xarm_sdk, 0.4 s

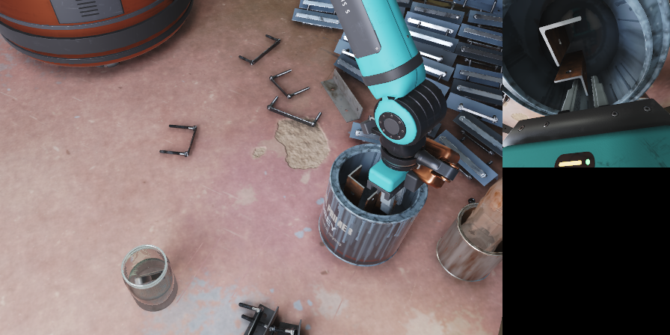R 1044 -331 151, 15 -5 -99, 32 95 0, 21. Camera 1035 -851 872, -29 52 -80, 87 49 0
arm.set_servo_cartesian([1043.7, -330.6, 150.8, -179.9, 8.9, 161.5])
arm.set_gripper_position(162)

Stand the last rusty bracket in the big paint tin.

arm.set_servo_cartesian([1041.2, -329.8, 221.1, -179.9, 8.9, 161.5])
